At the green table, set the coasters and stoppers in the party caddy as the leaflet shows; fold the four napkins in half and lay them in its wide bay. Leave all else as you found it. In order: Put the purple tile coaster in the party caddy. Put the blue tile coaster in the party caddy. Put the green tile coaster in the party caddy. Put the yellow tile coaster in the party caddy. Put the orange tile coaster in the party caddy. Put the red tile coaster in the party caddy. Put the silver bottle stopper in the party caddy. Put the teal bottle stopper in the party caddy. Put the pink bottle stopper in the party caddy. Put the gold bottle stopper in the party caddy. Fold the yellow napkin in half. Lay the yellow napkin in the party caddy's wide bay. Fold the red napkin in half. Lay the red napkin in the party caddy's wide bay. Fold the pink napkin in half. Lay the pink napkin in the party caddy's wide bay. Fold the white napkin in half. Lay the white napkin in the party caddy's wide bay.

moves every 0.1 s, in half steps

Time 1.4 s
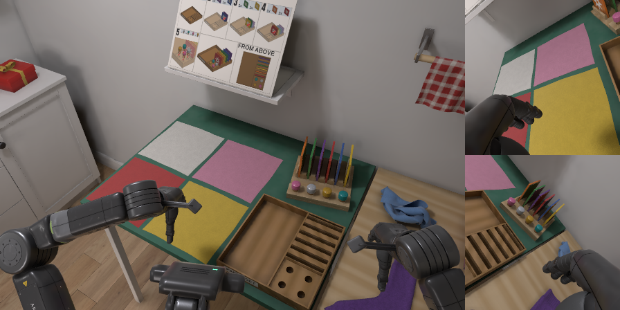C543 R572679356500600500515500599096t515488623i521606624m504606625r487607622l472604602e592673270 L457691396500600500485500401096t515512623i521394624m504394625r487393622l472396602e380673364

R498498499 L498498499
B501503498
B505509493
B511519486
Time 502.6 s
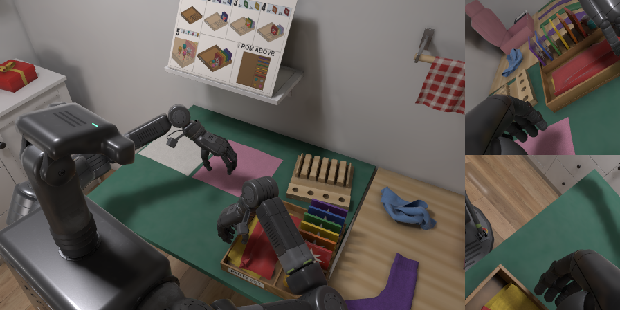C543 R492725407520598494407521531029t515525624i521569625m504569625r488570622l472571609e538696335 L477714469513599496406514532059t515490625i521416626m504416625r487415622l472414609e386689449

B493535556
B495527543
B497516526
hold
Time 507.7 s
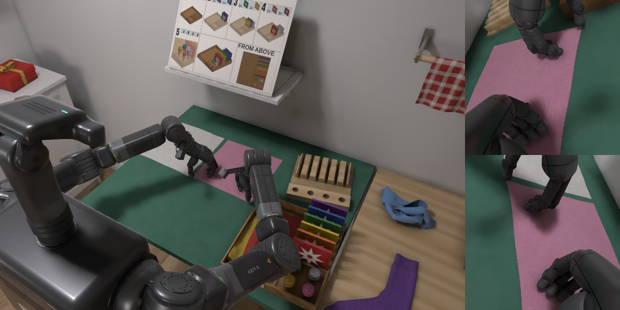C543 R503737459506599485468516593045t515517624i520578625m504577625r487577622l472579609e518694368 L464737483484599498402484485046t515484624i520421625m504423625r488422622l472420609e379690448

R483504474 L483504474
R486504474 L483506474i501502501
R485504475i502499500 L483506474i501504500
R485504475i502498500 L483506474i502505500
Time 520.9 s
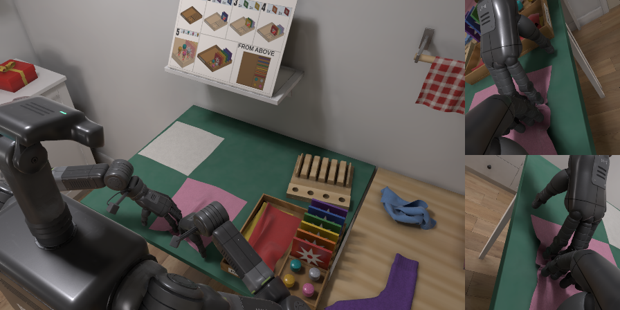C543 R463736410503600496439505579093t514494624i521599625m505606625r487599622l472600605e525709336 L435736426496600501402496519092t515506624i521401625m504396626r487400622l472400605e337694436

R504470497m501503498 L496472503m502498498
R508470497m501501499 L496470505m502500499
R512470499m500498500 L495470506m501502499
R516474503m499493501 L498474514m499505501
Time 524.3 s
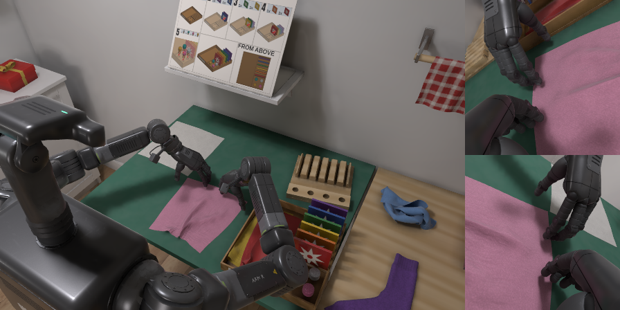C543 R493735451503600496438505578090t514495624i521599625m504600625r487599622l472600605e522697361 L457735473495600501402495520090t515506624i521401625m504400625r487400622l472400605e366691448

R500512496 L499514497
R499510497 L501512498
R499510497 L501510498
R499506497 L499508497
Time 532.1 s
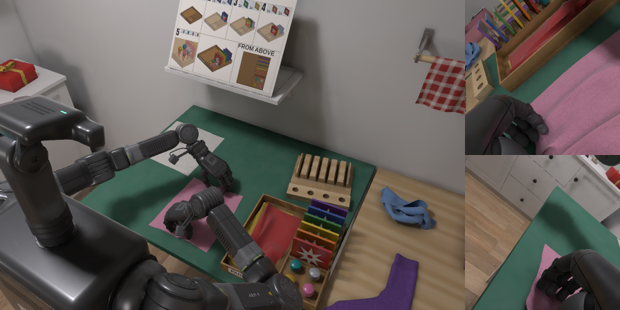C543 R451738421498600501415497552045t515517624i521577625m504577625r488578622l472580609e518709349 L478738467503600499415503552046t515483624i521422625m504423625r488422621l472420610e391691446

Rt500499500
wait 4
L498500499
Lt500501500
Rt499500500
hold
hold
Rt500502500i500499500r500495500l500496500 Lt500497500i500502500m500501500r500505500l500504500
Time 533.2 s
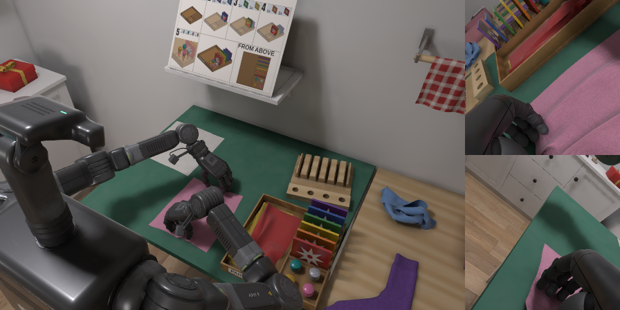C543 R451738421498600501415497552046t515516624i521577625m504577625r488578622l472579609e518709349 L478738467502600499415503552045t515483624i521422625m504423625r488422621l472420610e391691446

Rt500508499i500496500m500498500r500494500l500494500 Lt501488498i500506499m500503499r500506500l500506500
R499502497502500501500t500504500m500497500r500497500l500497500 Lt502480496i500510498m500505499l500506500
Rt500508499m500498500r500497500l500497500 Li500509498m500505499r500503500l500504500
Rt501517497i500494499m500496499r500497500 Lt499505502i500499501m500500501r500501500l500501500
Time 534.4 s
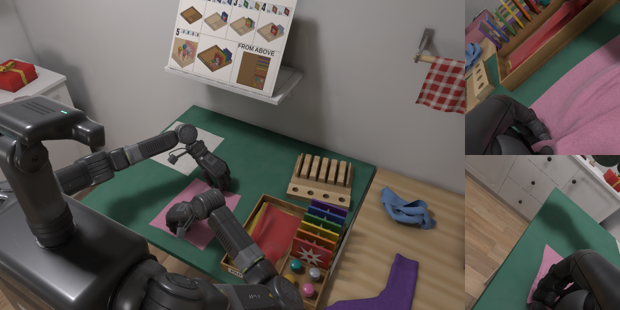C543 R451738421496600503415495552000t517545619i521559623m504561623r488562622l472564609e518709348 L477738467504600498415504552002t517455619i521440624m504436624r488436621l472434610e390691446

Rt500505499i500494499m500496500r500496500l500496500 Lt500496499i500505499m500503500r500503500l501503500
R501498498501500503500 L501498498498500499500t500494499i500506499m500503500r500503500l501503500
Rt500504499r500497500 Lt500494498i500506498m500503500r500503500l500503500
Rt500502500i500496499r500497500l500497500 Lt500494498
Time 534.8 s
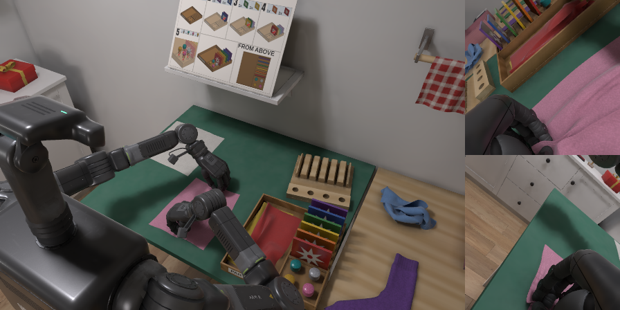C543 R452738421495600503415494552000t517545620i521558624m504559624r488558622l472560609e519710347 L478738467504600497415505552000t517454620i521440624m504439624r488440621l472437610e390691445

Rt499498501i500497499m500499500 Lt500497500i499505499r500503500l500503500
Rt499496502i500499500 Lt499501501i499503499m500500501
Rt499494502m500500501 Lt499504502i500502500
Rt499494502i500501501r500499500 Lt499505502r500501500l500501500
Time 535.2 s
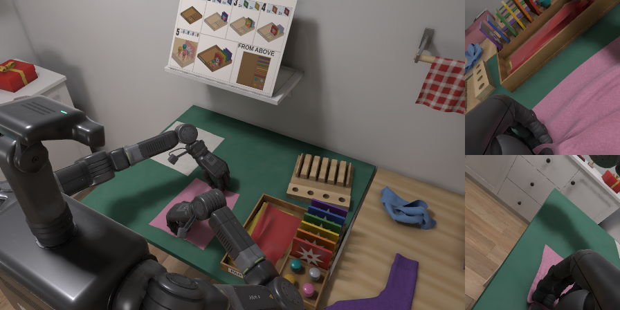C543 R452738421495600503415494552002t516541622i521558624m504559624r488556622l472558609e519710347 L478738467504600497415505552001t516456621i521441624m504439625r488442621l473440610e390691445

Rl500499500 Lt500505502i500500501r500501500
Ll500501500
Rt500496501r500499499 Lt500503501r500501500l500501500
Lr500501500l500502500
Rr500499500
Rt500497501 Lr500501500
Rt500501500i500498499 Lt500497499i500502499m500501500
Rt500506499i500496499m500498499 Lt500496499
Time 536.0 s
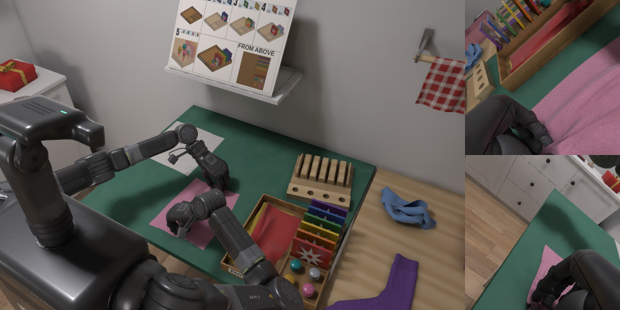C543 R451738421495600503415494552005t516539622i521559625m504559625r488555622l472557609e519710347 L478738467504600497415505552006t515461623i521441625m504439625r488444621l472442610e390691445

Rt501512496i499493497m500496498 Lt501490497i500505498m500503499
Rt502515494i499492497m500495498 Lt502485494i500508497m500504498
Rt502513495r500499500l500499500 Lt502486494m500504498
Li499508497
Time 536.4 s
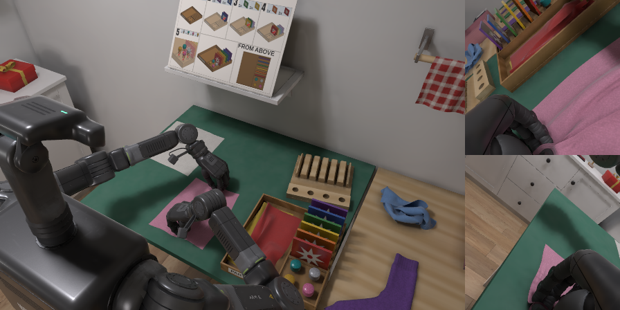C543 R452738421495600503415494552000t516543622i520556624m504556624r488554622l472557609e519710347 L478738467504600497415505552000t516456622i521442624m504442624r488444621l472442610e390691445

Ri500492498
Rt502513494m500497499l500499500
Ri500491497r500499500 Li500509497r500501500
Rm500496499l500499500
hold
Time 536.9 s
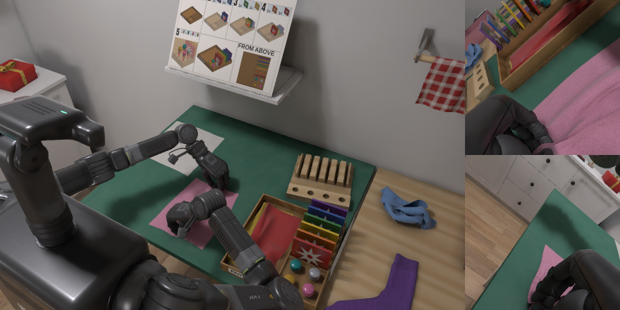C543 R451738421495600503415494552000t516543622i521556624m504555624r488553622l472555609e519710347 L478738467504600497415505552000t515456622i521442624m504442623r488445621l472442610e390691445

Lt502487494
Rt501514494i499491497r500499500l501499500
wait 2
R498498499m500497499l500499500 Lm500503500
R498496499 L499494497
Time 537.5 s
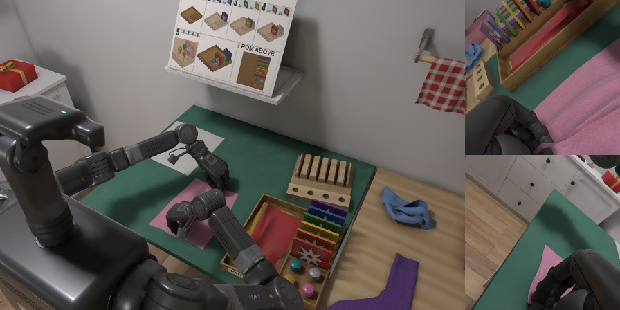C543 R451738421495600503415494552000t515544622i521556625m504554624r488552622l473554609e518710347 L478738467504600497415505552000t515456622i521442624m504442624r488445621l472442610e390691445

R499492497i499490497 L499490497l500501500
R499488497 L500488500i499510497
R499484497 L500484500
R498480499t502515494m500497499r500499500 L501480498t502487495r500501500
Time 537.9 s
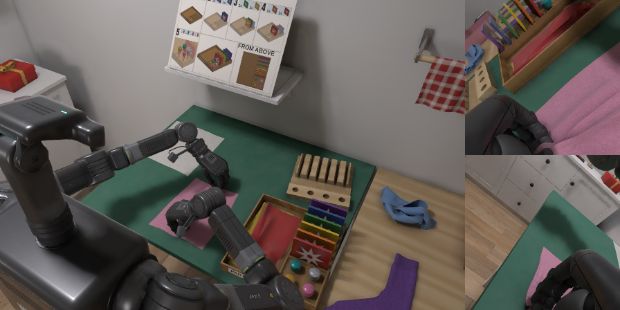C543 R451736421495600503415494552000t515544622i521555625m504554624r488552622l473554609e519709348 L478736467504600497415505552000t515456622i521442625m504443624r488445621l472443610e390690446

R498476499 L499478497m500503499
R498474499499500497500i499490496l500499500 L499476497t502486494l500501500
R497470496m501496499 L501470498502500501500i500511496
R497466496r500499500 L501466498t502486494
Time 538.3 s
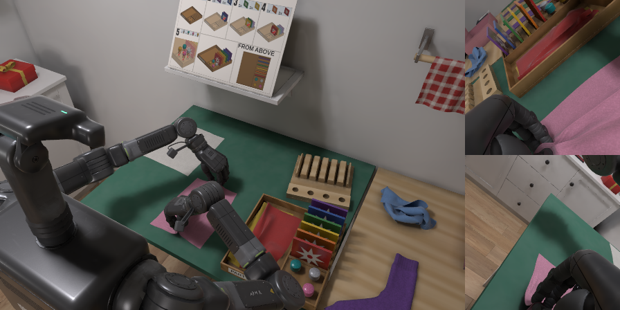C543 R451731421496600503415495552000t515544622i520556625m504554625r488551622l472553609e519707350 L478731467504600498415504552000t515456622i521442625m504443624r488446621l472444610e390689447

R499462497i500489496 L501462498
R499460497499500497500m500496498 L499460497
R496458498 L499458497501500503500r500501500
R496456498t502515494 L499456497
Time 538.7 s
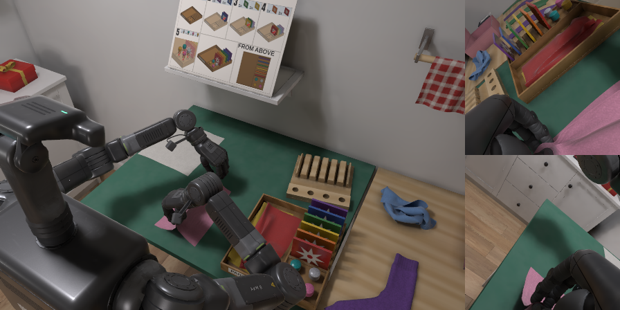C543 R451723421497600502415496552000t515544622i521555625m504554625r488550622l472553609e520704354 L478723467503600499415503552000t515455622i522442625m504443625r488446621l472444610e390686448

R497456496498500499500 L501454498
R497456496 L499456497
R497458496499500497500m500495498l500499500 L499458497502500501500e501474512
R497460496 L499458497
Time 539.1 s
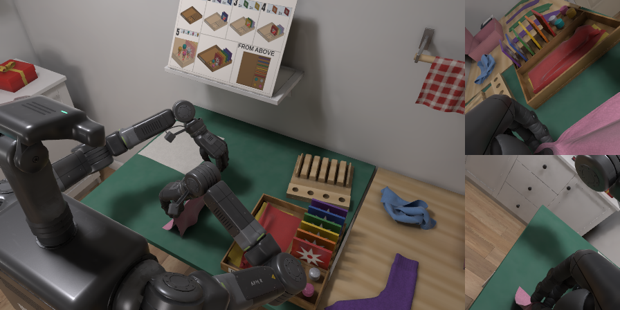C543 R450714420498600501415498552000t515544622i521556625m504554625r488550622l472552609e521700358 L478714467502600499415502552000t515455622i522442625m504443625r488447621l472444610e390682450

R497460496t502515494 L499458497501500503500
R495458496498498499500t502516493i499488495r500499500 L500456496
R496456494 L501456494
R496454494 L499456493
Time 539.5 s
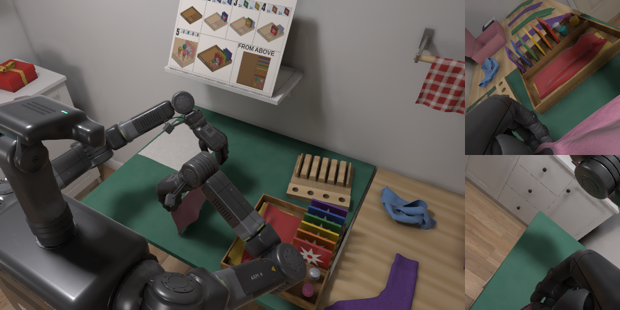C543 R450706420499600501414499552000t515544623i522556625m504554625r488549622l472552609e521696362 L478706466501600499415501552000t515455622i522442625m504443625r488447621l472444610e390677452

R496454494 L496456494502500501500
R494456493499502497500 L495456496
R497462492 L498460495
R496466494 L498464495499500502500
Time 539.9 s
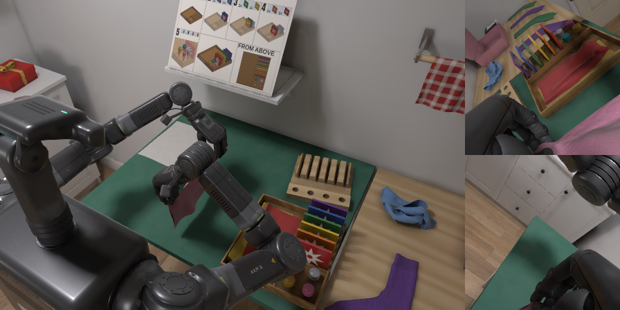C543 R449697419500600500415500552000t515545623i522556625m504554625r488549622l472552609e521691367 L477698465501600500415500552000t515455622i522442625m504443625r488447621l472444610e391674453

R498474495 L500472496
R499480497 L499482497
R499490497 L499490497
hold
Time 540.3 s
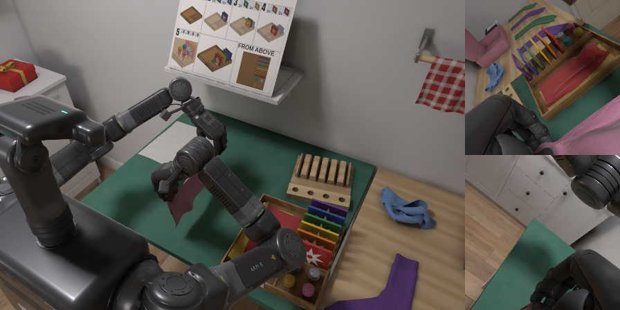C543 R449694418500600500415500552000t515545623i522556625m504554625r488549622l472552609e521689368 L477695465500600500415500552000t515455622i522442625m504443625r488447621l472444610e391672453

hold
hold
hold
hold
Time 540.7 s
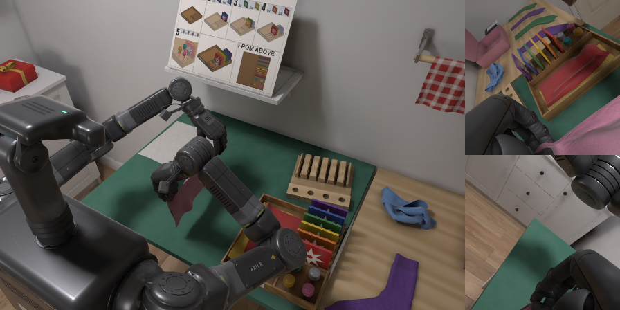C543 R449694418500600500415500552000t515545623i522556625m504554625r488549622l472552609e521689368 L477695465500600500415500552000t515455622i522442625m504443625r488447621l472444610e391672453

hold
hold
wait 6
B500498496
B501489484
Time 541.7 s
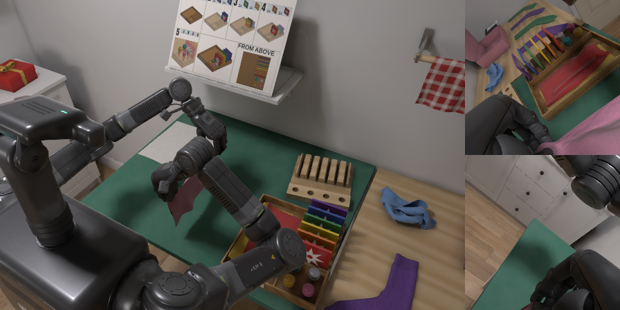C543 R449694418500600500415500553000t515545623i522556625m504554625r488549622l472552609e521689368 L477695465500600500415500552000t515455622i522442625m504443625r488447621l472444610e392672453

B503478466
L510496493502500501500 B504467449
B504460439
B504458437
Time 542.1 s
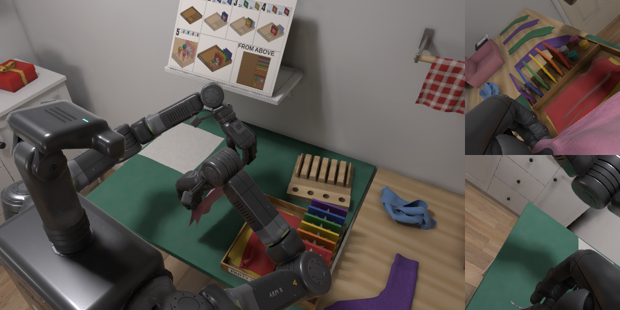C543 R471694408500600500423500563000t515545623i522556625m504554625r488549622l472552609e535689348 L505695450500600500422500563000t516455622i522442625m504443625r488447621l472444610e419671450

B503463444
B503472456
B502484474
hold
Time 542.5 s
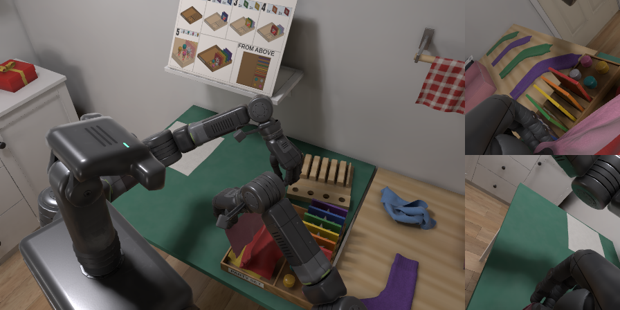C543 R491694394500600501432499573000t515545623i522556625m504554625r488549622l472552609e546689328 L530694431499600501431499573000t516455622i522442625m504443625r488447621l472444610e443671443

L492500507
hold
hold
hold
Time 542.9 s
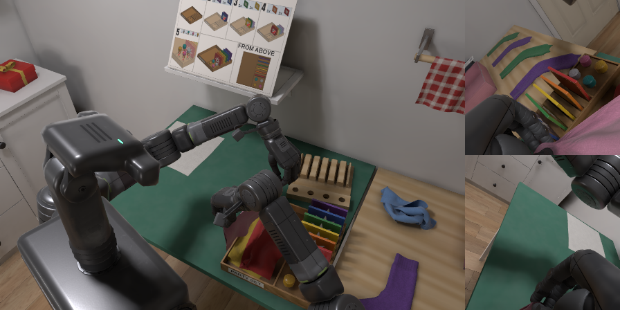C543 R489694395500600500432500573000t515545623i522556625m504554625r488549622l472552609e546689327 L529694433500600500431500573000t516455622i522442625m504443624r488447621l472444610e443672443

hold
hold
hold
hold
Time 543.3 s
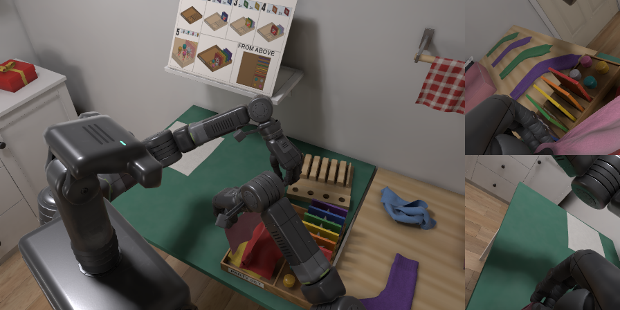C543 R490694395500600500432500573000t515545623i522556625m504554625r488549622l472552609e546689327 L529694432500600500431500573000t516455622i522442625m504443624r488447621l472444610e443671443

hold
hold
hold
hold
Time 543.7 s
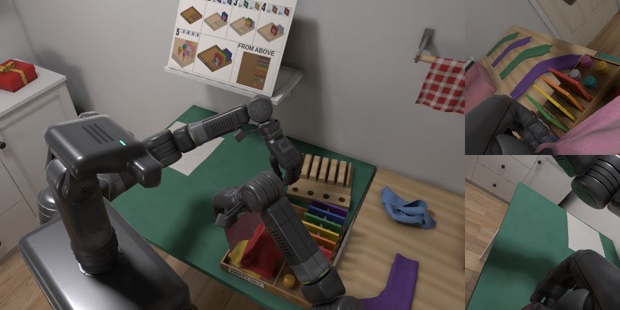C543 R490694395500600500432500573000t515545623i522556625m504554625r488549622l472552609e546689327 L529694432500600500431500573000t516455622i522442625m504443624r488447621l472444610e443671443

hold
hold
hold
hold
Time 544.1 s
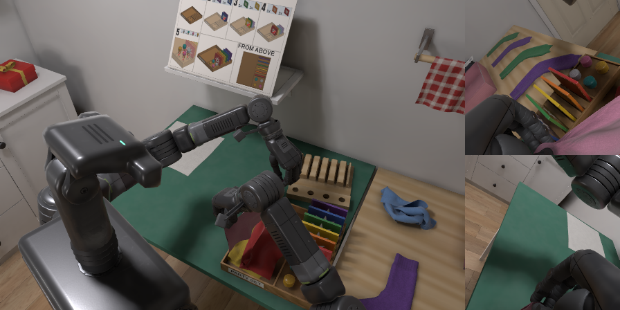C543 R490694395500600500432500573000t515545623i522556625m504554625r488549622l472552609e546689327 L529694432500600500431500573000t516455622i522442625m504443624r488447621l472444610e443672443

hold
hold
hold
hold
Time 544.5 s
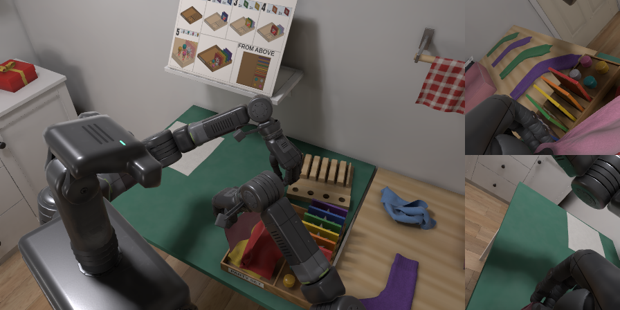C543 R490694395500600500432500573000t515545623i522556625m504554625r488549622l472552609e546689327 L529694432500600500431500573000t516455622i522442625m504443624r488447621l472444610e443672443

hold
hold
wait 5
R502498496 L501498498
R504498495500498500500 L501498498500498500500
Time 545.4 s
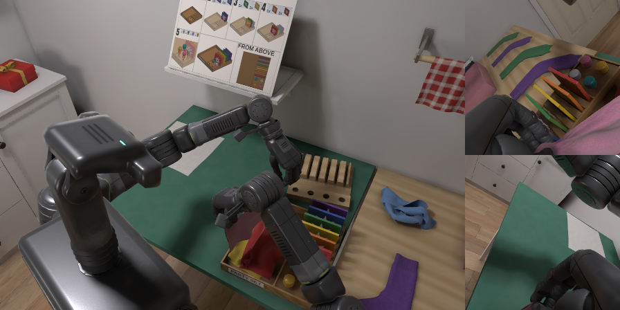C543 R490694395500600500432500573000t515545623i522556625m504554625r488549622l472552609e546689327 L529694432500600500431500573000t516455622i522442625m504443624r488447621l472444610e444671443

R507500494500496500500 L504500497499496497500
R511502494498496499500 L505500498499496497500
R517502492499494497500 L509502500497494496500
R522502491499492497500 L512502499497492496500
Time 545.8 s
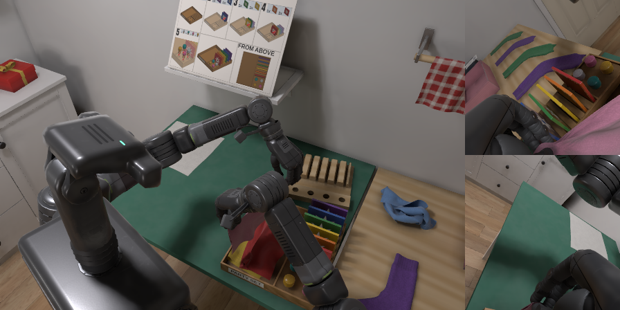C543 R493695394501600499429501571000t515545623i522556625m504554625r488549622l472552609e547689326 L531695432501600499429502571000t516455622i522442625m504443624r488447621l472444610e443672443

R526502488498490499500 L514504498497490496500
R528504487498490499500 L515502496498490495500
R531504486499488497500 L516504499496488494500
R531504486499488497500 L516504499496488494500
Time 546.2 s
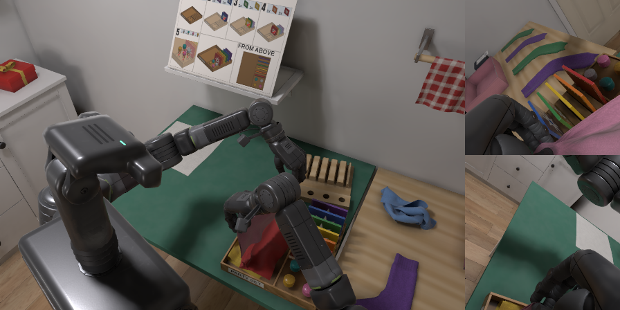C543 R499696391502600499424502565000t515545622i522556625m504554625r488549622l472552609e549689322 L534696432505600497424506565000t515455622i522442625m504443624r488447621l472444610e443674442

R533504487499488497500 L516504499496488494500
R531504486498488499500 L516504499496488494500
R533504487499488497500 L516504499496488494500
R531504486497488496500 L516504499495488496500
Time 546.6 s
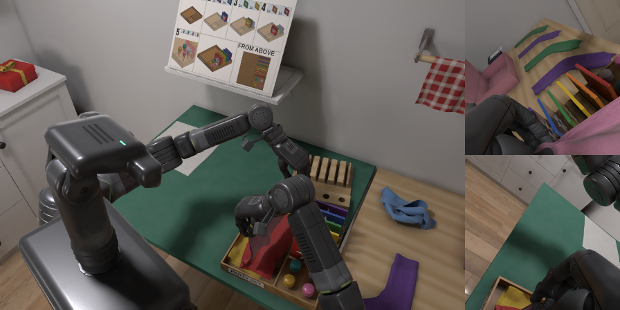C543 R506697389503600498419504558000t515545622i522556625m504554625r488549622l472552609e551688318 L538697432509599494419511558000t515455622i522442625m504443625r488447621l472444610e443676442

R530504488497488496500 L516504499496488494500t502486494
R530504488498490499500 L516504499498488495500
R526504488498490499500 L512502497498490495500
R523504489499492497500 L512502497497492496500
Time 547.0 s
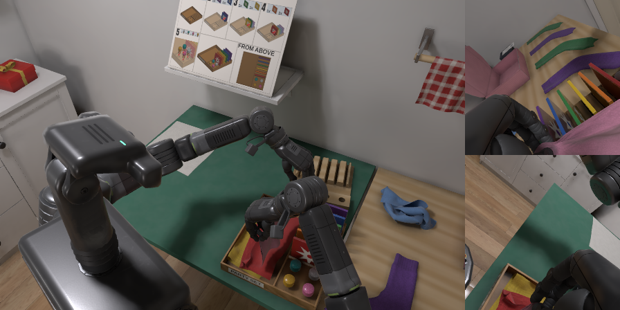C543 R512699386505600497414506551000t515545622i522556625m504554625r488549622l472552609e552688315 L542698432513599493415515551000t516455622i522442625m504443625r488447621l472444610e444678441

R518502491499492497500 L509502500497494496500
R514500493 L507500499497494496500
R509500495498496499500 L503500499
R504500495 L501500498
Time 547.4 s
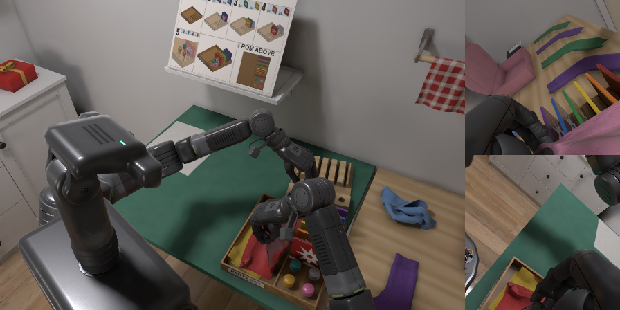C543 R516699385506600496413507548000t515545622i522556625m504554625r488549622l472552609e553687314 L544699431515598492414517547000t516455622i522442625m504443625r488447621l472444610e444679441

R501498498
hold
R498498499 L500496500500498500500
hold
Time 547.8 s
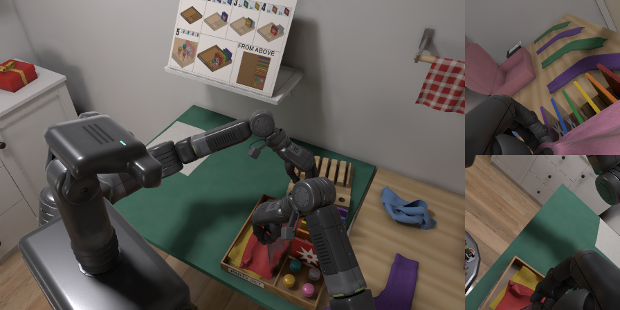C543 R516699385506600496412507548000t515545622i522556625m504554625r488549622l472552609e553687314 L544699431515598492413517547000t516455622i522442625m504443625r488447621l472444610e444679440

hold
hold
hold
hold
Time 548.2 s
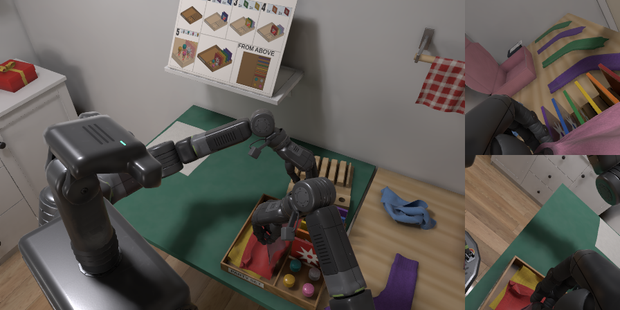C543 R516699385506600496412507548000t515545622i522556625m504554625r488549622l472552609e553687314 L544699431515598492413517546000t516455622i522442625m504443625r488447621l472444610e444679440

hold
hold
hold
R497500496 L497500496
L497502496
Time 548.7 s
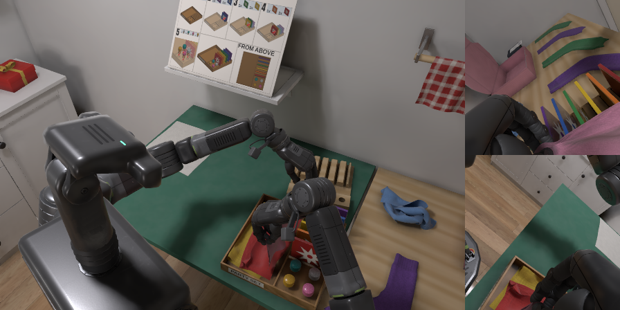C543 R516700385506600496412507548000t515545622i522556625m504554625r488549622l472552609e553687314 L544700431515598492413517546000t516455622i522442625m504443625r488447621l472444610e444679440

R497504492501500498500 L497504492
R496508489499500497500 L496506489499500497500
R494510489497500496500 L497510488
R494512489497500496500 L496512489
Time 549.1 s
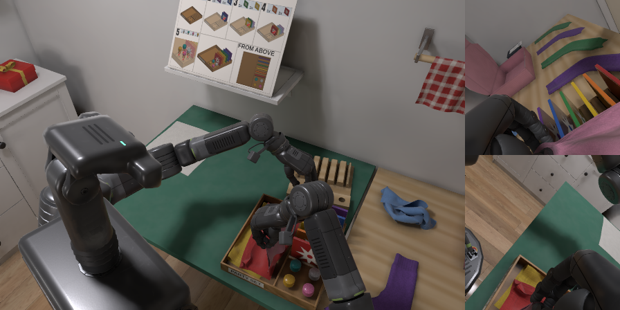C543 R515701383508600495412509547000t515545622i522556625m504554625r488549622l472552609e553688312 L544702429516598491413518546000t516455622i522442625m504443625r488447621l472444610e443681440

R495512491500500496500 L498512490499500497500
R496514494499500497500 L496514494
R497514496499500497500 L497514496499500497500
R496516498499500497500 L496516498499500497500
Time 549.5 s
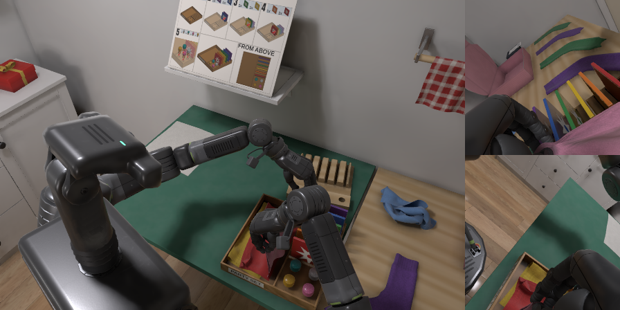C543 R515705382510599494413512547000t515545622i522556625m504554625r488549622l472552609e553689311 L543705428518598491414520546000t515455622i522442625m504443625r488447621l472444610e442683440

R496516498499500497500 L496516500499500497500
R496516500499500497500 L495516502499500497500
R495516502497500496500 L494516504499500497500
R492516503 L491516505499500497500
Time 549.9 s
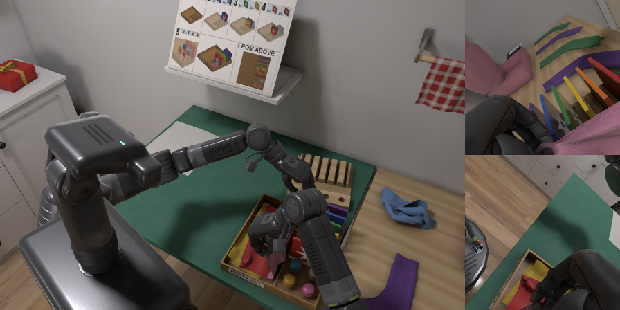C543 R515709382512599493413514547000t515545622i522556625m504554625r488549622l472552609e552690311 L543709429520598490414522546000t516455622i522442625m504443625r488447621l472444610e440686439

R488514503499500497500 L487514505497500496500
R484512506500500496500 L484512506
R481514507 L483512508499500497500
R483514508497500496500 L482514509499500497500
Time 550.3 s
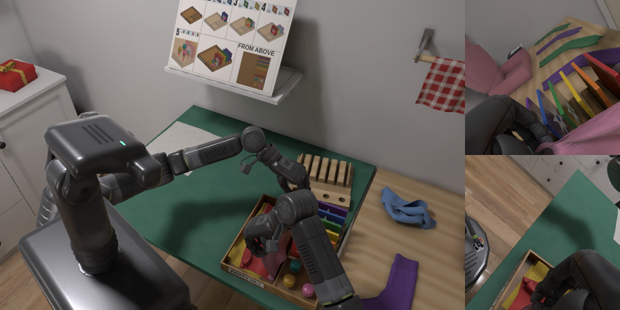C543 R512711384514599493413516547000t515545622i522556625m504554625r488549622l472552609e551691313 L540711430521597489414524546000t516455622i522442625m504443625r488447621l472444610e436689440

R484514506497500496500 L481514509499500497500
R484512506 L481512507499500497500
R484512506499500497500 L481512507499500497500
R484512506499500497500 L483512508499500497500
